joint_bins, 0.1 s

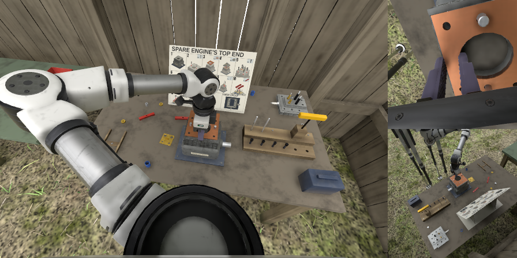R joints -57 105 99 126 77 78 34, 602 -28 163, -11 2 -99, 98 -16 -12, 18. Torso joints 662. Base. Head 0 54. Camera 243 0 694, 59 0 -81, 0 -100 0

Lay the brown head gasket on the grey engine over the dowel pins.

128 128 129 128 128 128 128 66 128 128 128 128 128 128
